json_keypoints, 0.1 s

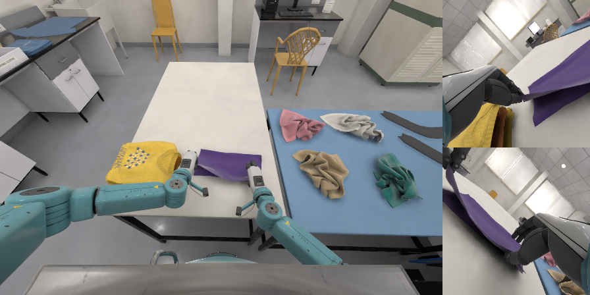R 456 -118 833, 58 3 -82, 82 4 58, 36, tips 15 21 125, 21 72 126, 4 72 125. L 494 112 861, 48 -3 -88, -88 4 -48, 0, tips 12 -46 124, 21 -47 125, 3 -49 124. Base. Head 0 52. Camera 116 0 1447, 62 0 -79, 0 -100 0
{"right": {"points": [386.9, -121.6, 930.8, 433.0, -119.1, 816.6, 478.9, -116.9, 849.0], "thumb": [14.7, 20.8, 124.7], "index": [21.1, 72.1, 125.6], "middle": [4.1, 72.0, 125.4]}, "left": {"points": [436.5, 115.3, 966.4, 484.8, 112.6, 856.1, 502.3, 111.9, 865.7], "thumb": [11.6, -46.4, 123.7], "index": [21.3, -47.5, 124.7], "middle": [2.7, -49.0, 124.4]}, "base": [0.0, 0.0, 0.000], "head": [0.000, 0.906]}

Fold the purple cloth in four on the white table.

{"right": {"points": [386.0, -127.1, 930.7, 432.2, -126.1, 816.4, 478.1, -125.3, 848.8], "thumb": [14.7, 20.8, 124.8], "index": [21.1, 71.9, 125.6], "middle": [4.1, 72.0, 125.3]}, "left": {"points": [436.5, 115.3, 966.5, 484.6, 112.5, 856.0, 502.6, 111.8, 865.8], "thumb": [19.7, -79.2, 105.3], "index": [18.2, -25.4, 112.6], "middle": [5.0, -39.1, 118.6]}, "base": [0.0, 0.1, 0.000], "head": [-0.002, 0.906]}
